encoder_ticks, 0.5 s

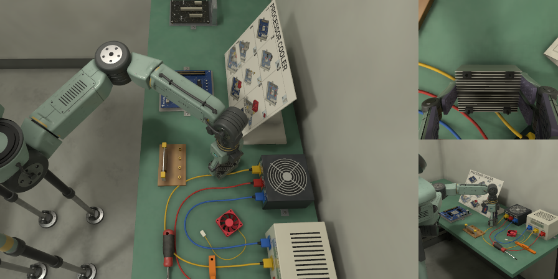R joints -55 100 93 93 -100 -87 16, 765 74 830, 0 0 -100, 81 59 0, 79. Torso joints 610. Camera 668 -338 1745, 5 48 -87, 100 -4 3
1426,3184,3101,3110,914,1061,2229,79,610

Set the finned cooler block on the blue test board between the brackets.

1419,3194,3087,3111,904,1047,2236,72,610
